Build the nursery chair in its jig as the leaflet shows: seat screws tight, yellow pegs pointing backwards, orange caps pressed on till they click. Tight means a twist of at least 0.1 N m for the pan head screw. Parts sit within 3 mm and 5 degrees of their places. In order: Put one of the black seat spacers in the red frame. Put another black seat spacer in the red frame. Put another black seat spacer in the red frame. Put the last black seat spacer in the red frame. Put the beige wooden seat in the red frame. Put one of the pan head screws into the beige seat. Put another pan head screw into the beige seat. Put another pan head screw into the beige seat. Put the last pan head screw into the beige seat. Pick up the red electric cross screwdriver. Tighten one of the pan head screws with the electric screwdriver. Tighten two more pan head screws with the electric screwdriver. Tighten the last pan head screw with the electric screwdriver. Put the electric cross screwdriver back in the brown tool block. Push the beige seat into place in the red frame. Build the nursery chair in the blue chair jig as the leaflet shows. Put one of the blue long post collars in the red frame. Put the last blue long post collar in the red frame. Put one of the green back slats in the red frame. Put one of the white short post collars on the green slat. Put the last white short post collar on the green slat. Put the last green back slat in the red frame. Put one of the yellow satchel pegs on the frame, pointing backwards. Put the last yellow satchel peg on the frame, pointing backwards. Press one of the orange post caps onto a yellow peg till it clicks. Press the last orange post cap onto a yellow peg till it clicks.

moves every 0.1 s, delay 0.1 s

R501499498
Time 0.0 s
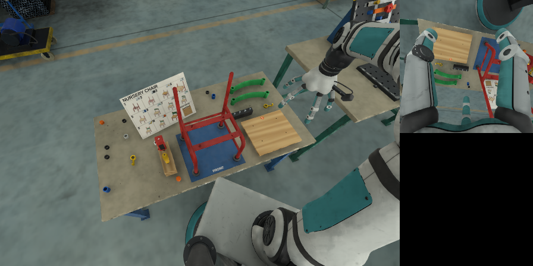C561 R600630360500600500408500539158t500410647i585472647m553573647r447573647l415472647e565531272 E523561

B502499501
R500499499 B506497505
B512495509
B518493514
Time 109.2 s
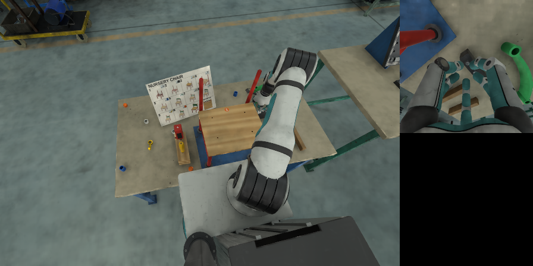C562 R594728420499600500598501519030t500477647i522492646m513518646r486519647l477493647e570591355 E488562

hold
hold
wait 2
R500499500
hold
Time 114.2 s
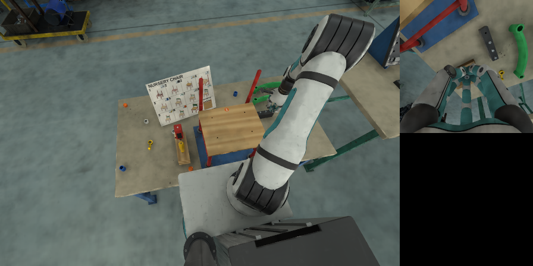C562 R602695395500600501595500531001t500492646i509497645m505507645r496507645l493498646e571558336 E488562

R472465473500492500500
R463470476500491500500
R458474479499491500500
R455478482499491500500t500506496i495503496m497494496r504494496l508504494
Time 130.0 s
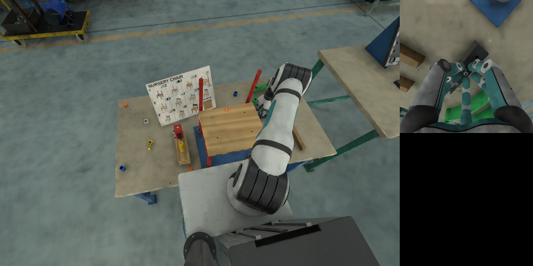C562 R604739422500600500512500599022t500481647i518494647m511516647r489515647l482494647e575604356 E488562

R508475501t500497500i502499500m502502500r499502500l498499500
R510475501r499502500
R505480501t500497500i503499500r499502500l498499500
R496487498m501501500
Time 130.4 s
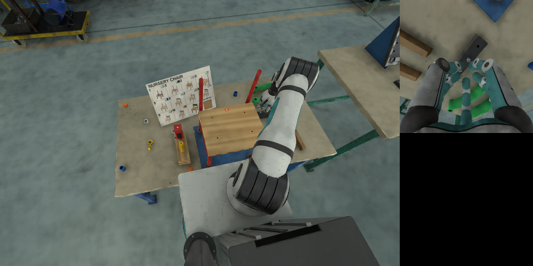C562 R607729423500600500512500599027t500478647i520493647m513517647r488517646l480493647e576598355 E488562

R491496496
R491505496l499500500
R494507498
R497504499
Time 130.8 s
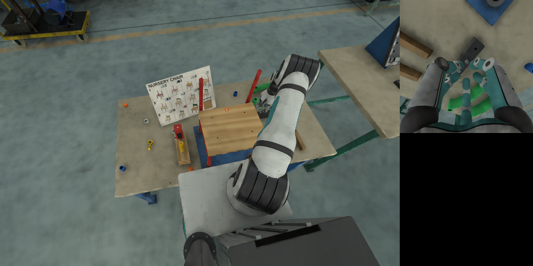C562 R604729422500600500512500599029t500477647i522493647m513518647r487518646l479493647e575595354 E488562

hold
hold
hold
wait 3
R500507499t500504500i497501500m498497500r502498500l503501500
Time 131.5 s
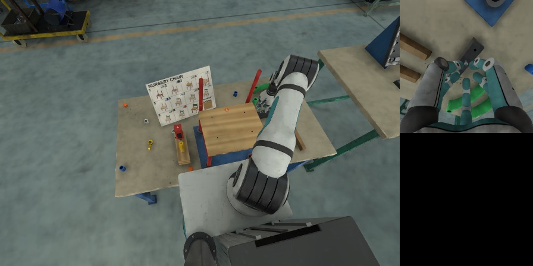C562 R604729422500600500512500599029t500477647i522493647m513518647r487518647l478493647e575596355 E488562

R500515500t500503498i496501498m497496498r502497498l504501498
R500520500500500499500t500506497i492503496m494492496r505493496l509503496
R500520500t500502500i498501500m499498500r501498500l502501500
R500516499t500498501i502500501m501501501r499502501l499499501
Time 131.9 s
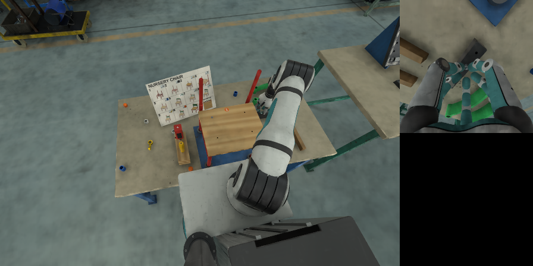C562 R604736422500600500512500599018t500482645i517494644m509513645r490514644l484495645e575601356 E488562

R500511498t500501500i499501500m499498499r501499500l502500499
R500506499t500500501i501500501m500500501r499501501l499500501
R500504499t500499501i501499501m500501501r499501501
Rt500502499i497501499m498498499r502498499l503501499
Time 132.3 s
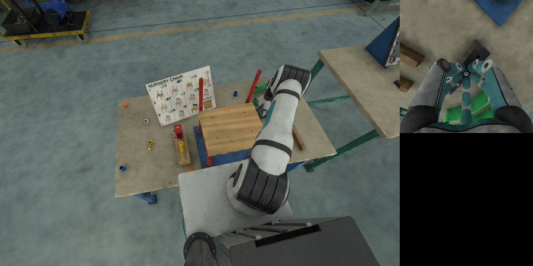C562 R604741422501600500512500599019t500482646i518495646m510513646r490514646l484495646e575606356 E488562

Rt500501500i500500501m500500501r500500501l500500501
Rt500504501i497501501m499499501r502498501l502501501
Rt500503501i497501501m498498501r501498501l503501501
Rt500505500i495501500m497496500r503496500l505501500
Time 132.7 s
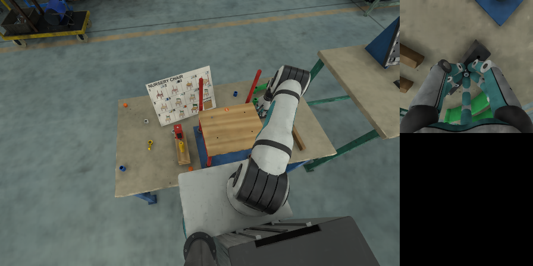C562 R604742422501600500512500599017t500483647i517495647m509513647r490514647l484495647e575606356 E488562

Rt500506500i494502500m497495500r503495500l506502500
Rt500505500i495502500m497495500r503496500l505502500
Rt500505500i494502500m499498500r503496500l506502500
Rt500500499i493502500m499499499r504495499l501500499
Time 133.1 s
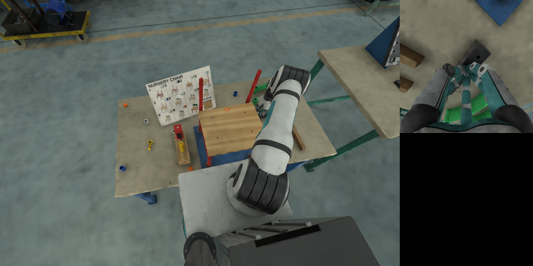C562 R605742422501600500512500599009t500488648i512496648m507510648r492510648l488496648e575606356 E488562

Rt500504498i495502497m496495497r503496497l506502497
Rt500507496i491503493m492490493r506492494l510503493
Rt500509496i489504492m492489493r506491493l512504493
Ri490503493
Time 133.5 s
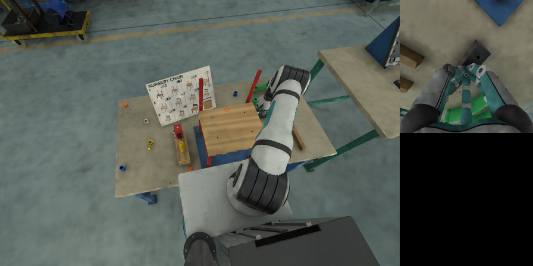C562 R604742422501600500512500599002t500491646i508497646m505507646r494508646l491497646e575606356 E488562

hold
hold
R499491499i493502496
R499483498
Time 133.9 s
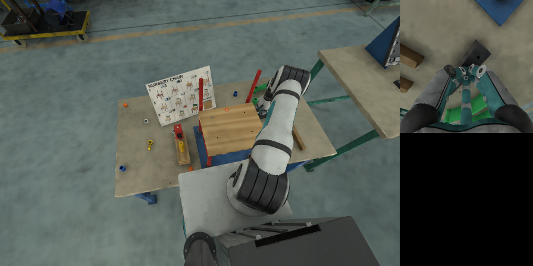C562 R604741422501600500512500599000t500492646i508498645m504506646r495507646l492497646e575606356 E488562

R498476495
R496471489500499500500
R494462483500496500500
R492456479500494500500
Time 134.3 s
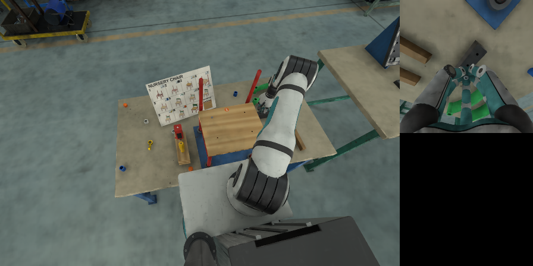C562 R603731419501600500511500599000t500492646i508498645m504506646r495507646l492497646e574596355 E488562

R491454477500491500500
R489455475499488501500
R487456474499487501500
R485457474499486500500
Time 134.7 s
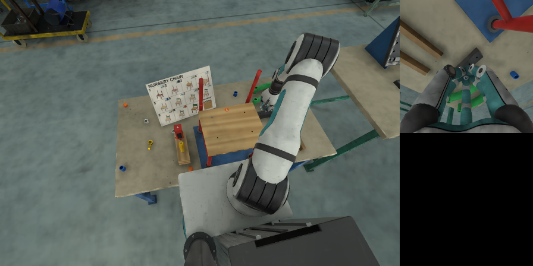C562 R599711409500600500496500600000t500492646i508498645m504506646r495507645l492497646e572575348 E488562

R482458473499485500500
R480460472499485500500
R478461472499485500500
R476462473499485500500
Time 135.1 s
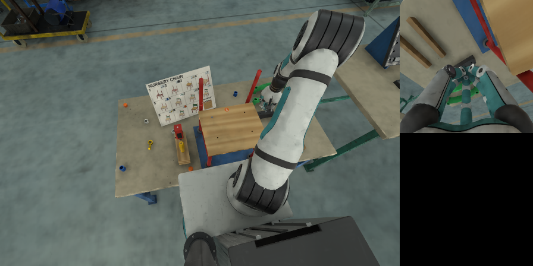C562 R592694398501600500474500597000t500492646i508498645m504506646r495507645l492497646e566556337 E488562

R473464474499485501500
R469466475499485501500
R464470479500487500500
R460476484500488500500t500506496i494502496r504495496
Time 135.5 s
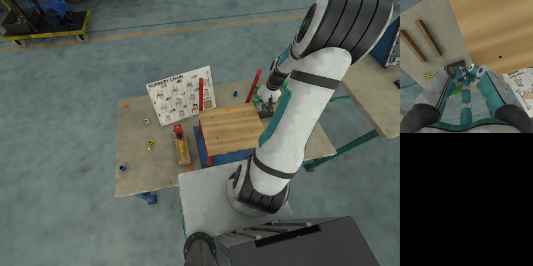C562 R579679387501600500454500589000t500492646i508498645m504506646r495507645l492497646e557542324 E488562

R460487492499490501500
R464497499499493501500
R475506503
R485509503
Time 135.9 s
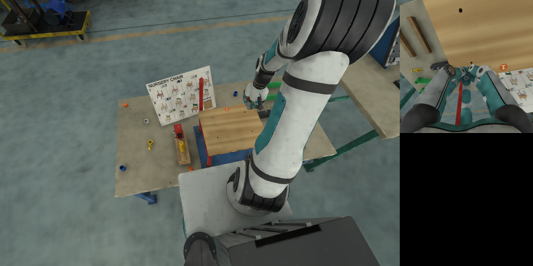C562 R563674385501600500443500582000t500492646i508498645m504506646r495507645l492497646e549537317 E488562

R493506501
hold
hold
hold
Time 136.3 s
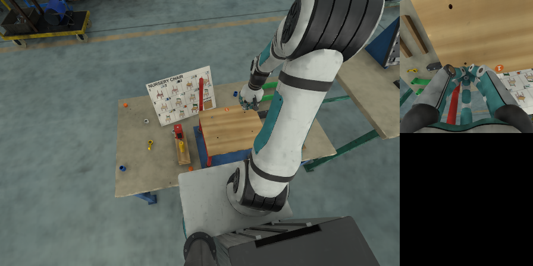C562 R560677386501600500443500582000t500492646i508498645m504506646r495507645l492497646e548538319 E488562

R501500499
hold
R501500499
R501500499
R501500499
